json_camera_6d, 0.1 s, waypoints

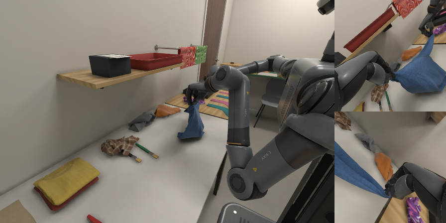R 214 -108 1110, -5 89 45, -96 -17 24, 0, tips 14 35 124, 24 48 124, 6 51 126, -13 48 121. L 129 -45 714, -20 75 64, 55 62 -55, 0, tips 13 -46 121, 23 -43 122, 6 -56 128, -13 -47 121. Base. Camera 1317, 2 -90 -43
{"right": {"position": [0.214, -0.108, 1.110], "rotation": [-0.292, 0.416, -0.861, -0.955, -0.174, 0.240], "gripper": 0.000, "thumb": [0.014, 0.035, 0.124], "index": [0.024, 0.048, 0.124], "middle": [0.006, 0.051, 0.126], "ring": [-0.013, 0.048, 0.121]}, "left": {"position": [0.129, -0.045, 0.714], "rotation": [0.809, -0.241, 0.536, 0.553, 0.622, -0.555], "gripper": 0.000, "thumb": [0.013, -0.046, 0.121], "index": [0.023, -0.043, 0.122], "middle": [0.006, -0.056, 0.128], "ring": [-0.013, -0.047, 0.121]}, "base": [0.000, 0.000, 0.000]}

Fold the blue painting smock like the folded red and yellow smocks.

{"right": {"position": [0.213, -0.116, 1.106], "rotation": [-0.284, 0.423, -0.860, -0.957, -0.186, 0.224], "gripper": 0.001, "thumb": [0.019, 0.058, 0.116], "index": [0.023, 0.036, 0.119], "middle": [0.006, 0.041, 0.121], "ring": [-0.013, 0.048, 0.121]}, "left": {"position": [0.113, -0.073, 0.711], "rotation": [0.809, -0.240, 0.537, 0.543, 0.654, -0.526], "gripper": 0.001, "thumb": [0.023, -0.079, 0.101], "index": [0.022, -0.026, 0.112], "middle": [0.006, -0.035, 0.118], "ring": [-0.012, -0.048, 0.121]}, "base": [-0.001, 0.000, 0.000]}
